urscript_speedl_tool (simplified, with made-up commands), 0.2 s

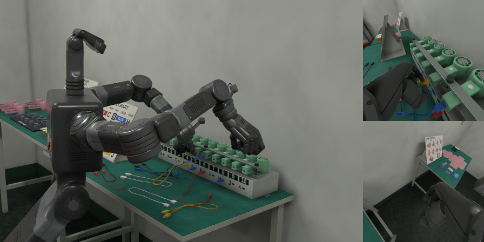R 208 452 1382, 5 96 29, 86 10 -49, 11, tips 17 29 107, 17 66 108, 6 43 74, -10 40 65, -21 39 60. L 56 673 2040, 42 85 33, 53 7 -85, 2, tips 19 -34 106, 19 -57 108, 7 -45 62, -11 -43 56, -22 -42 51. Base. Camera 776, 0 25 97, 100 -1 0

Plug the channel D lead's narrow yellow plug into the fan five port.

right: speedl(in_tool([0.000, 0.000, 0.000, 0.00, 0.00, 0.00]), a=5)
right: rq_move(226)
right: set_thumb([0.000, 0.000, 0.000])
right: set_index([0.000, 0.000, 0.000])
right: set_middle([0.000, 0.000, 0.000])
right: set_ring([0.000, 0.000, 0.000])
right: set_little([0.000, 0.000, 0.000])
left: speedl(in_tool([0.007, 0.003, 0.003, 0.00, 0.00, 0.00]), a=5)
left: rq_move(255)
left: set_thumb([0.000, 0.000, 0.000])
left: set_index([0.000, 0.000, 0.000])
left: set_middle([0.000, 0.000, 0.000])
left: set_ring([0.000, 0.000, 0.000])
left: set_little([0.000, 0.000, 0.000])
set_base([0.000, 0.000, 0.00])
